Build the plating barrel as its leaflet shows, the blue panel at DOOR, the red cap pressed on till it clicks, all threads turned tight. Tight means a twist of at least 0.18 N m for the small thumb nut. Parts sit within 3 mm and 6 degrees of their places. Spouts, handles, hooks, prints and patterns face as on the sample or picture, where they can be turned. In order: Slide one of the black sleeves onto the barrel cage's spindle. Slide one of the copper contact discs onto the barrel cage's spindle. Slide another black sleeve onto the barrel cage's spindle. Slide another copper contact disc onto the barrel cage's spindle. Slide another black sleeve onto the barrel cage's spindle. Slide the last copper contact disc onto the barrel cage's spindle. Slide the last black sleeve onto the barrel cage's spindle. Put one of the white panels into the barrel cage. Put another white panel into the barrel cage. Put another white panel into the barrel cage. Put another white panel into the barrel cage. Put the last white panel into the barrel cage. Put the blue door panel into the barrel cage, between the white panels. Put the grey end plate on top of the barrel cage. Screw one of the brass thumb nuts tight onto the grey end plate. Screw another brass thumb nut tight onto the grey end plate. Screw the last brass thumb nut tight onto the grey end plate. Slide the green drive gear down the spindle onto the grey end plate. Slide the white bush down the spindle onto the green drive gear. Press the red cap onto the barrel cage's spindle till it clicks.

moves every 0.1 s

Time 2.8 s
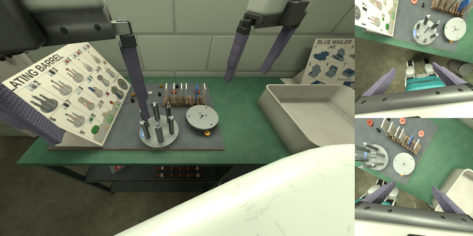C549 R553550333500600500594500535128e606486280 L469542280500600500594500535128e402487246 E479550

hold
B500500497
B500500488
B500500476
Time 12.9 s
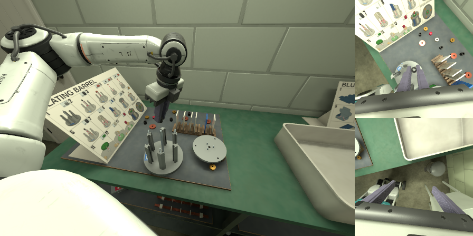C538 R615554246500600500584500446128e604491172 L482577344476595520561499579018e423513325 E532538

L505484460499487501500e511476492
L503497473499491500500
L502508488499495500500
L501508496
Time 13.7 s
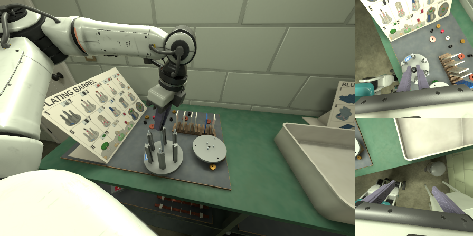C538 R615554246500600500584500446128e604491172 L483573330473595515547500588018e427507323 E532538

L501508500
L501508500
L500508500
L500514500
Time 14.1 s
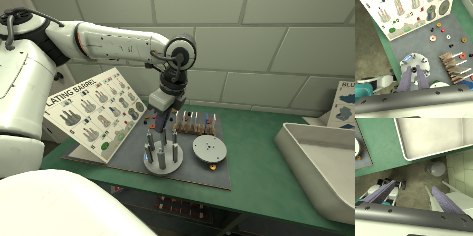C538 R615554246500600500584500446128e604491172 L484577330472595515547500588018e427508324 E532538

L500522500
L500528500
L500531500
L500533500e503510505
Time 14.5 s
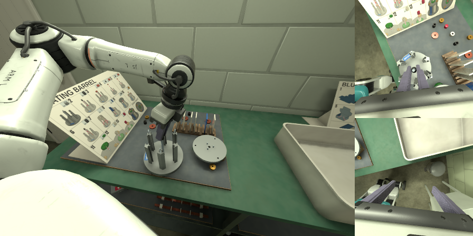C538 R615554246500600500584500446128e604491172 L484587329472595514547500588018e428513326 E532538

L500533500e504510505
L500533500e504513506
L500533500e506512505
L500533500
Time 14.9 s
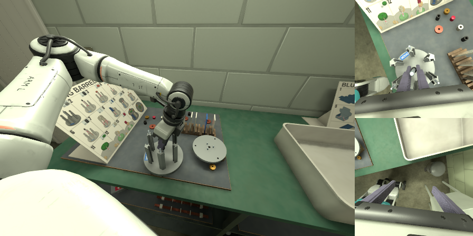C538 R615554246500600500584500446128e604491172 L484604330472595514547500588018e431518329 E532538

L500530500
L501522500
L500513500500500499510
L500505500500500500507
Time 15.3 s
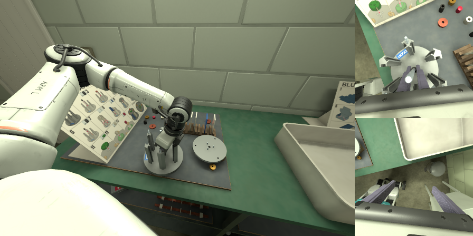C538 R615554246500600500584500446128e604491172 L484613330472595515547500588018e433522330 E532538

hold
hold
hold
hold
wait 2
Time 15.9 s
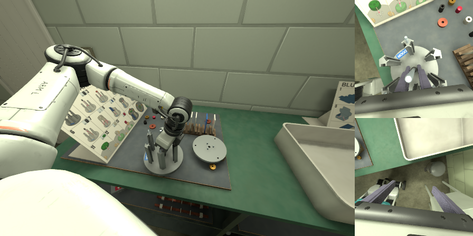C538 R615554246500600500584500446128e604491172 L484613330473595515547500588025e433522330 E532538

L499497500
L499488500
L500473500
L500463500
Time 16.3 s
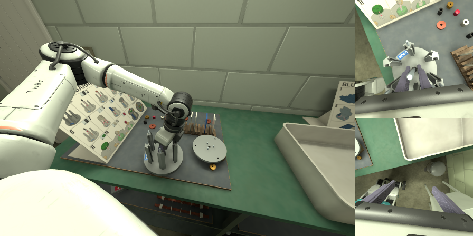C538 R615554246500600500584500446128e604491172 L484607329473595514547500588025e431520329 E532538

L500458500
L500457500500500500500e493481492
L500457500e494479491
L499457501500500500530
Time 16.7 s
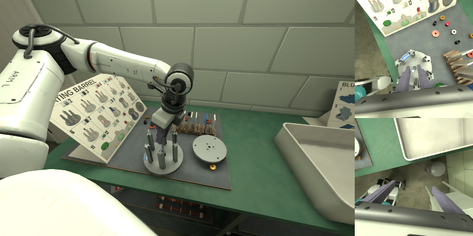C538 R615554246500600500584500446128e604491172 L484591330473595515547500588025e428512326 E532538

L498458504499500499500
L496462511498501498500
L491482525496504494500
L486504538494506490500
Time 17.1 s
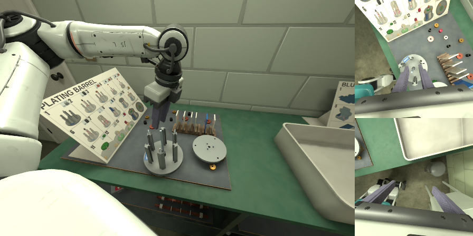C538 R615554247500600500584500446128e603491172 L482574335479597512550500587044e421510323 E532538

L483518543493506488500
L483523542493506488500
L484524540493506489500
L485525540494506490500e487516497
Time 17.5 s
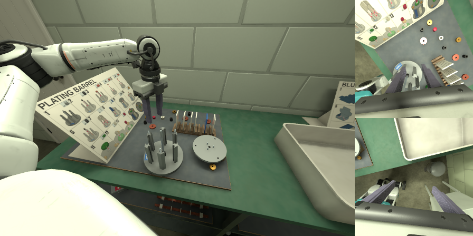C538 R615554246500600500584500446128e604491172 L474583354497600501558501582055e408522322 E532538

L485526540494506490500e494513500
L485527539493506490500e500513503
L485530536493506490500
L487534533494505491500
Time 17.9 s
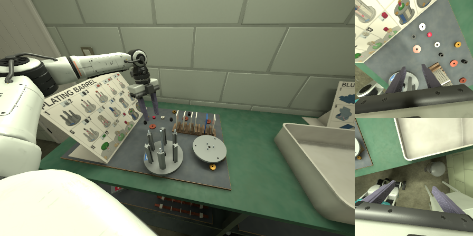C538 R615554246500600500584500446128e604491172 L468593369510599490564501577055e409528323 E532538

L490537526495504494500
L494537519497503496500
L497529510499502497500
L499519504
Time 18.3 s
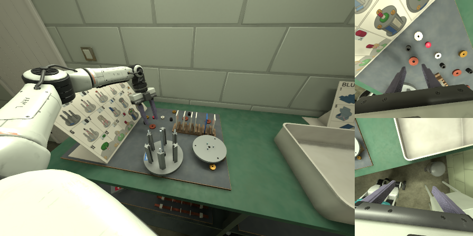C538 R615554246500600500584500446128e604491172 L464610379519596482568500573055e414535327 E532538

L500509501
L501503500
hold
hold
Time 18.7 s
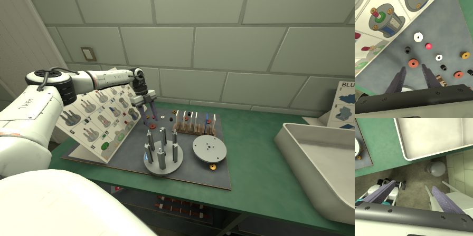C538 R615554246500600500584500446128e604491172 L464612380519597482568500573055e415536327 E532538

L500504499
L500509499
L500513500
L501514501
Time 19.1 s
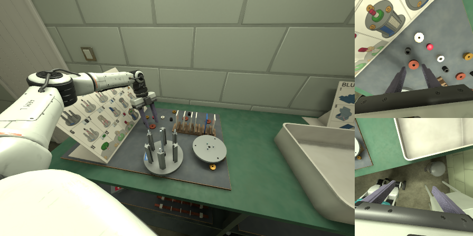C538 R615554246500600500584500446128e604491172 L464616380519597482568500573055e415537327 E532538

L501511500
L500507500
hold
L500501500
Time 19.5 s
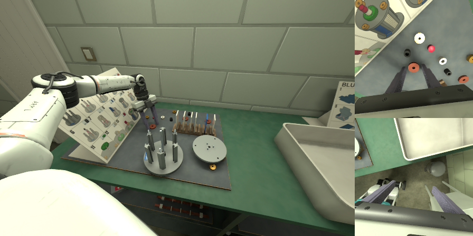C538 R615554246500600500584500446128e604491172 L464619380519597482568500573055e415538327 E532538

L500500500500500500477
hold
hold
hold
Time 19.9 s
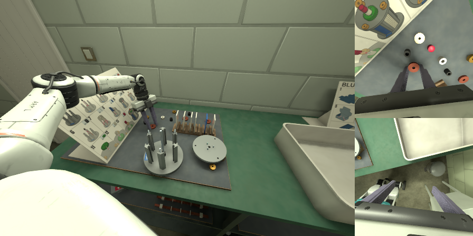C538 R615554246500600500584500446128e604491172 L464619380519597482568500573038e415538327 E532538

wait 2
L500500500500500501492
hold
L500500500500500500500
hold
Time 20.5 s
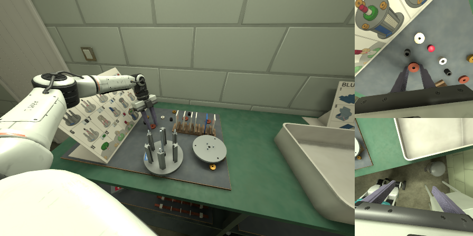C538 R615554246500600500584500446128e604491172 L464619380518597482568500573038e416538327 E532538

hold
L500494500
L500486499
L502475495
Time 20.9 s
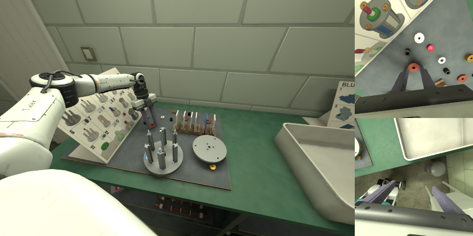C538 R615554246500600500584500446128e604491172 L464617379519597483568500573038e415537327 E532538

L504465490500502500500e493484496
L507460483500503500500
L510461475499504500500
L513465469499505500500
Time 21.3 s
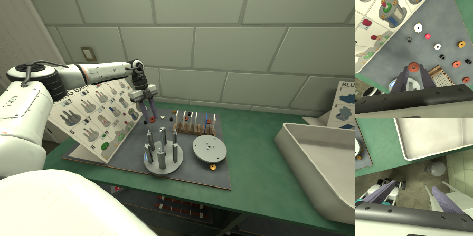C538 R615554246500600500584500446128e604491172 L467600372518597482571500570038e410531324 E532538

L515469465499505500500
L516471462499505500500
L516473461499506500500
L516474461499506500500
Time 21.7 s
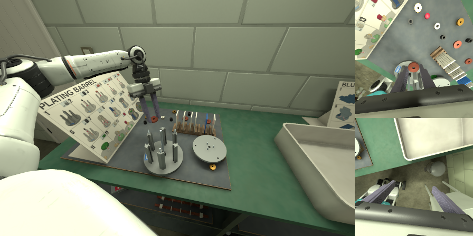C538 R615554246500600500584500446128e604491172 L474587356516597481577500564038e405528321 E532538

L516474461499506499500e497490496
L516474461499506500500
L516475461499506500500
L516481463499505500500
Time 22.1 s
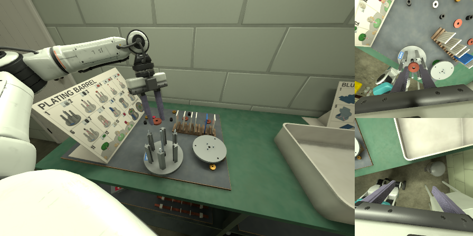C538 R615554246500600500584500446128e604491172 L481576338514597479582500557038e405524320 E532538

L514488467499505500500
L509499478
L504507490499501499500
L501507497
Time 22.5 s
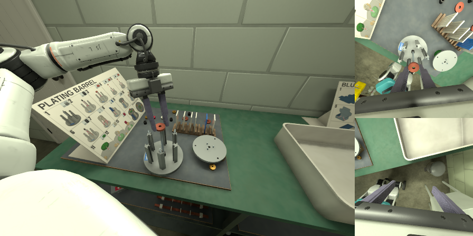C538 R615554246500600500584500446128e604491172 L485575328513597478585500553038e405523320 E532538

hold
hold
hold
L500503501
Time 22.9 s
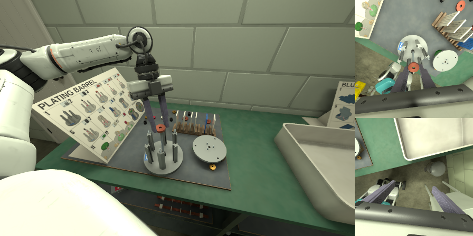C538 R615554246500600500584500446128e604491172 L485575328514597478585500553038e405523320 E532538

L500506501
L500507500
L500508500
L500511500
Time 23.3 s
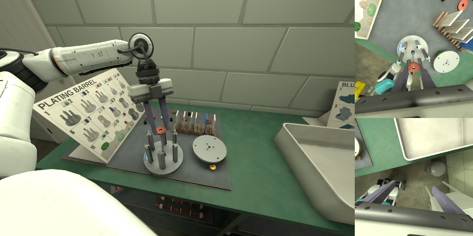C538 R615554246500600500584500446128e604491172 L485579328514597478585500553038e405524320 E532538

L500516500
L500523500
L500528500e498506500
L500529500e499504500
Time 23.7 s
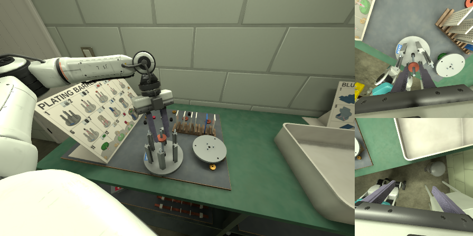C538 R615554246500600500584500446128e604491172 L485590328514597478585500553037e404527320 E532538

L500529500
L500530500
L500530500
L500529500
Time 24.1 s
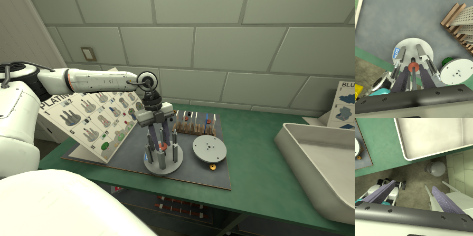C538 R615554246500600500584500446128e604491172 L485603328514596478585500553037e404530321 E532538

L500526500
L500519500
L500511501501500500510
L500504500500500500506
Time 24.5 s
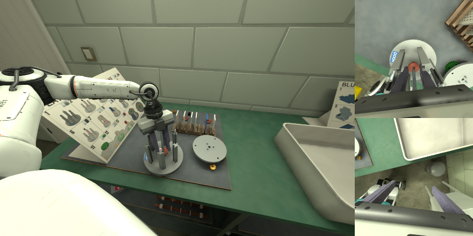C538 R615554246500600500584500446128e604491172 L485611328514597478585500553038e405533321 E532538

L500501500500500500500
hold
hold
hold
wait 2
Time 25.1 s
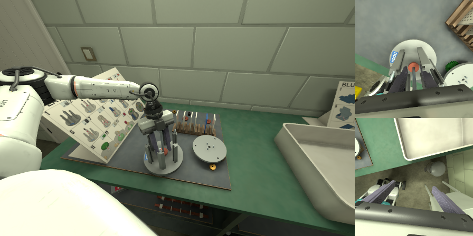C538 R615554246500600500584500446128e604491172 L485611328514597478585500553044e405533322 E532538

L500493500
L500485500
L500473500
L500463500e498488497
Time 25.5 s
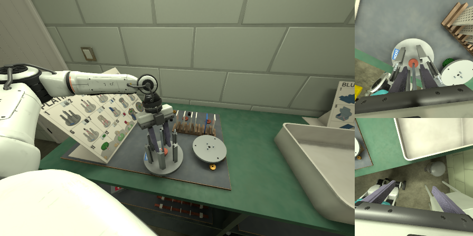C538 R615554246500600500584500446128e604491172 L485602328514597478585500553044e404531321 E532538

L500459500e501486498
L500458500e501486498
L500457500
L500459503500500501492
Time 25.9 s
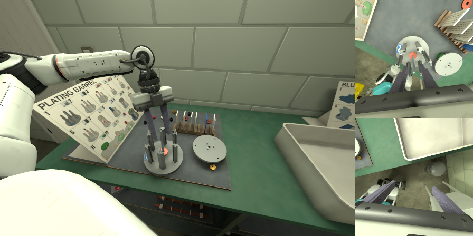C538 R615554246500600500584500446128e604491172 L485583328514597478585500553044e404525320 E532538

L502469518501500501500
L503482535503501502500
L504497546504501503500
L504508551505500503500
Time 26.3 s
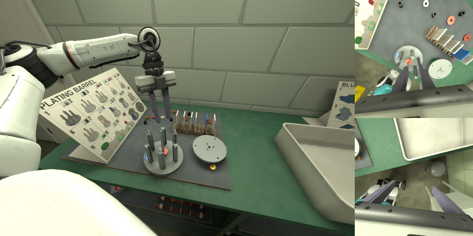C538 R615554246500600500584500446128e604491172 L486576342511598482585500552036e411522323 E532538

L504513553506500503500e525497511
L504514553506500504500e528496510
L504514553506500504500e530499510
L504516552506500503500e530503510
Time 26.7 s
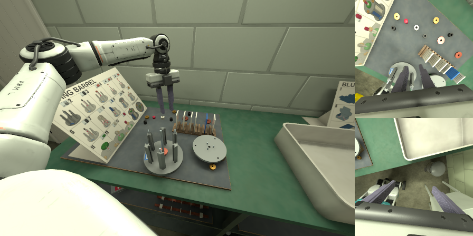C538 R615554246500600500584500446128e604491172 L488581365506599489585501552036e424520328 E532538

L504520551506500503500e533506510
L503524549506500503500e534509509
L503530545506500503500
L503536540505500502500
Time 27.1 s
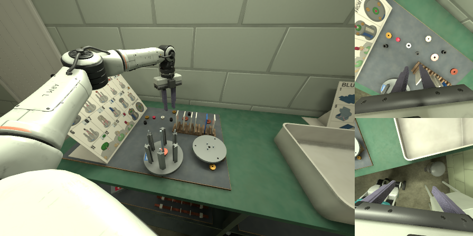C538 R615554246500600500584500446128e604491172 L490594388501600496585501552036e440525332 E532538

L502541531504500501500
L501541521504500501500
L500532511
L500520504
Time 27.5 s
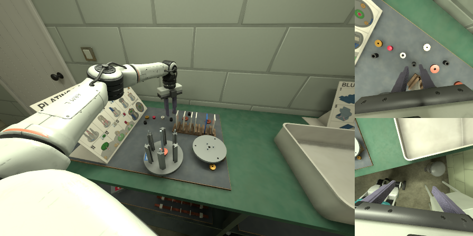C538 R615554246500600500584500446128e604491172 L491609395500600499585500553036e449534333 E532538

L500510501
hold
hold
hold
L500505500
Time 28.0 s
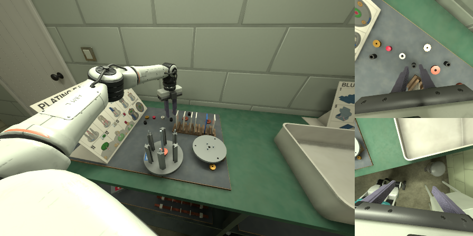C538 R615554246500600500584500446128e604491172 L491610395500600500585500552036e449535333 E532538

L500510500
L500515500
L500517501
L500514500
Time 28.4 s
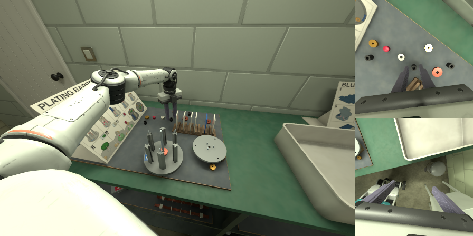C538 R615554246500600500584500446128e604491172 L491616395500600500585500553036e449538333 E532538

L500509500500500501500
hold
L500501500500500500500
hold
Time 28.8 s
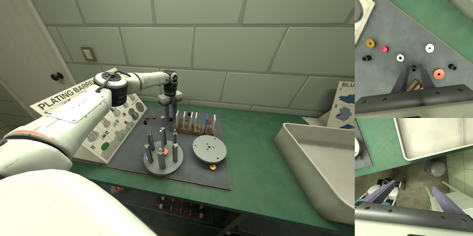C538 R615554246500600500584500446128e604491172 L491619395500600500585500553036e450539333 E532538

L500500500500500500477
hold
hold
hold
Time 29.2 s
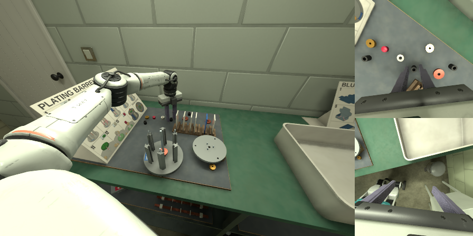C538 R615554246500600500584500446128e604491172 L491619395500600500585500553035e450539333 E532538

hold
hold
hold
L500500500500500500493
L500500500500500500504
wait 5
L500493500
L500484498
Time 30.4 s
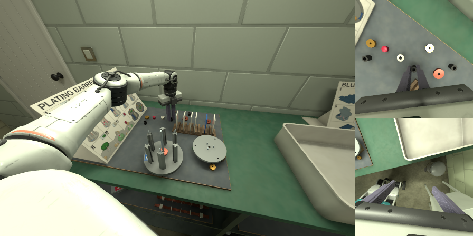C538 R615554246500600500584500446128e604491172 L491618395500600500585500553018e450539333 E532538

L499474489
L498467478
L497466467
L496468458e462476492
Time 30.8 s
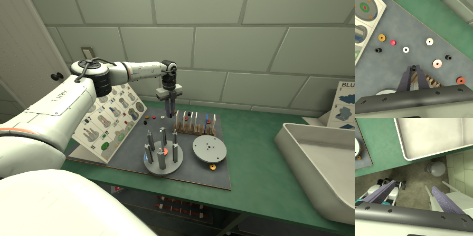C538 R615554246500600500584500446128e604491172 L490604387500600501585500553018e438530332 E532538

L496471455e465479490
L496472454
L496472454
L496472455
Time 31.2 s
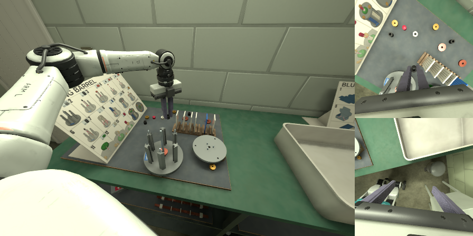C538 R615554246500600500584500446128e604491172 L488593369500600501585499553018e423522328 E532538

L496472455
L496472455
L496471454e485489490
L496472454e488488490
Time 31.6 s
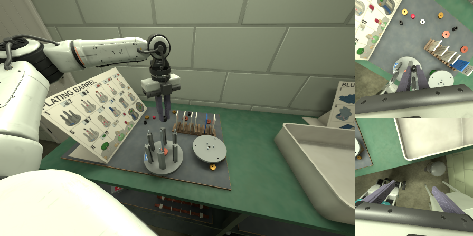C538 R615554246500600500584500446128e604491172 L486579347500600501585499553018e415518323 E532538

L497477456e490491492
L497484460e492494494
L498497473
L499507486
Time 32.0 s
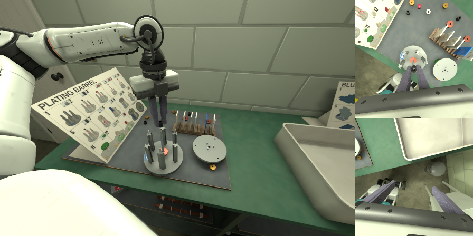C538 R615554247500600500584500446128e604491172 L484572330500600501585500553018e411515321 E532538

L500507495
L501503499
hold
hold
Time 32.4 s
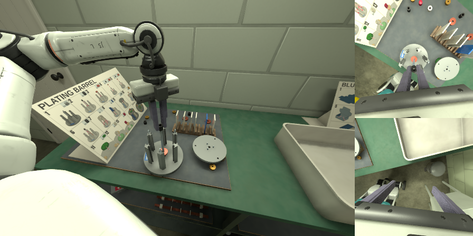C538 R615554246500600500584500446128e604491172 L485574329500600500585500553018e411516321 E532538

L500504501
L500507501
L500508500
L500509500
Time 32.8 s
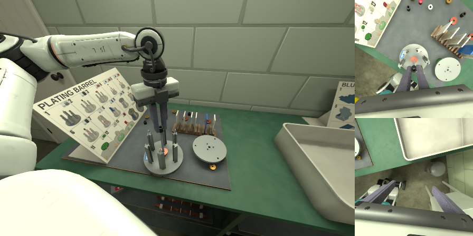C538 R615554246500600500584500446128e604491172 L485577329499600500585501553018e411517321 E532538

L500515500
L500523500
L500529500
L500532500
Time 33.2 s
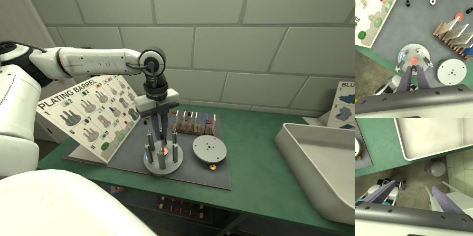C538 R615554246500600500584500446128e604491172 L484588329499600500585501553018e410521322 E532538

L500533500e499508502
L500533500e500507502
L500532501
L500530500
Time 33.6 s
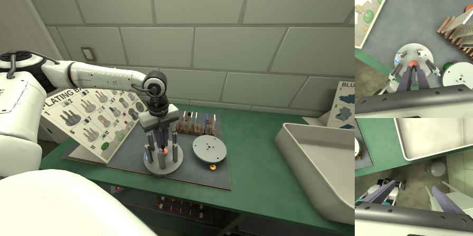C538 R615554246500600500584500446128e604491172 L484603329499600500585501553018e410525323 E532538

L500522500
L500513500500500499510
L500506500500500500506
hold
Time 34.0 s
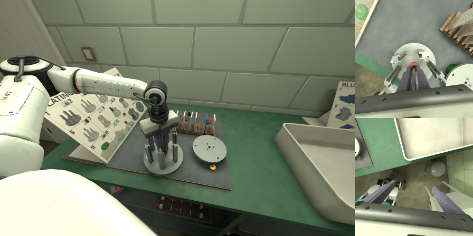C538 R615554246500600500584500446128e604491172 L484608329499600500585501553018e411527324 E532538

hold
hold
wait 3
L500493500
L500485500
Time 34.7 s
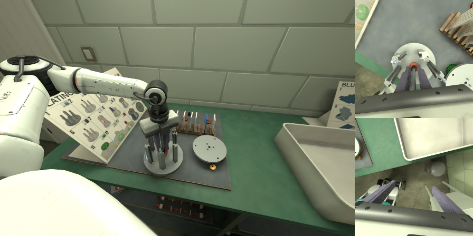C538 R615554246500600500584500446128e604491172 L484607329499600500585501553024e411527324 E532538

L500473500
L500463500
L500459500e498484495
L500458500
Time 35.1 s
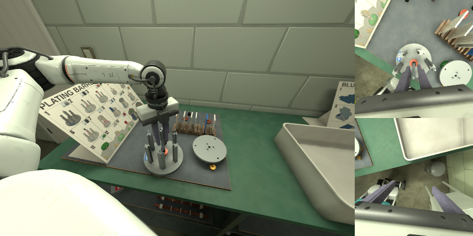C538 R615554246500600500584500446128e604491172 L484592329500600500585500553024e410522322 E532538

L501457501500500500500
L502459505500501500531
L508471522502504501500
L515485539504508503500e525488508
